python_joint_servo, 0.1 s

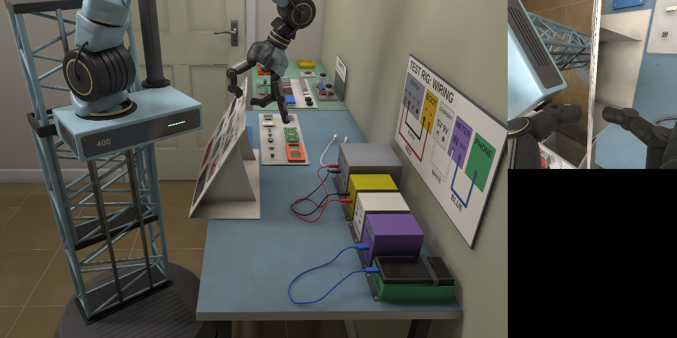R joints -23 21 43 124 -8 69 19, 237 336 263, -28 -38 -88, 53 71 -47, 27, tips 0 -26 157, 30 124 157, 0 24 160, -30 125 157. Torso joints 572. Base. Camera 1170 -339 683, -70 53 -49, 60 80 1
arm.servo_j([-0.393, 0.358, 0.756, 2.161, -0.138, 1.202, 0.331])
arm.gripper.move(0.027)
arm.move_thumb(0.000, -0.026, 0.157)
arm.move_index(0.030, 0.124, 0.157)
arm.move_middle(0.000, 0.024, 0.160)
arm.move_ring(-0.030, 0.125, 0.157)
torso.move(0.572)
base.move(0.000, 0.000, 0.000)

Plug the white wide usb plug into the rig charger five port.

arm.servo_j([-0.393, 0.340, 0.767, 2.094, -0.126, 1.263, 0.309])
arm.move_thumb(0.000, -0.027, 0.158)
arm.move_index(0.030, 0.124, 0.158)
arm.move_ring(-0.030, 0.124, 0.157)
